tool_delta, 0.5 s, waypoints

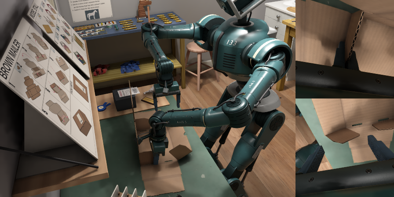R 28 764 1169, -1 100 0, -99 -1 -16, 96. L -42 868 916, -13 99 -3, -16 0 99, 3. Base. Camera 884, -4 52 85, 100 9 0

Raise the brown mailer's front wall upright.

R500500501501500500500 L495499516501497500503 B500500500
